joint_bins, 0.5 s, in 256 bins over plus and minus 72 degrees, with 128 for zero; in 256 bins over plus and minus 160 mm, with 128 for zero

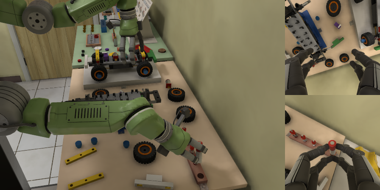R joints 7 -19 49 59 26 -55 63, 620 -222 115, 69 7 -72, 38 -88 28, 12, tips 18 -14 145, 18 14 146, -18 4 145, -18 -5 145. L joints 0 -25 85 53 54 -137 -63, 494 186 249, 9 -5 -99, 43 90 0, 100, tips 18 58 147, 18 -58 147, -18 -58 147, -18 58 147. Torso joints 835. Base. Camera 384 -670 670, 14 80 -58, 99 -17 0

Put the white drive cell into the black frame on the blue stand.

130 133 132 132 150 91 59 0 128 128 128 128 128 128 128 128 128 128 128 128 128 128 129 128 129 127 129 203 128 128 128 128 128 128 128 128 128 128 128 128 125 128 128 128
